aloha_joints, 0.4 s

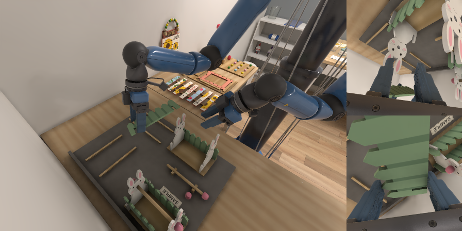R joints 13 33 78 15 -99 12, 661 -287 1009, 24 21 -95, 32 91 28, 72. L joints -33 10 107 18 -83 -14, 482 -127 1020, 30 -56 -78, 79 60 -12, 36. Torso joints 763. Base. Camera 869 56 1438, -53 -47 -70, -70 72 5
[-0.576, 0.183, 1.876, 0.313, -1.446, -0.246, 0.38, 0.219, 0.577, 1.355, 0.261, -1.725, 0.208, 0.76, 0.763, 0.000, 0.000, 0.000]

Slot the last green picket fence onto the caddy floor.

[-0.554, 0.083, 2.048, 0.121, -1.248, 0.263, 0.38, 0.071, 0.712, 1.090, 0.300, -1.803, 0.807, 0.66, 0.763, 0.000, 0.000, 0.000]
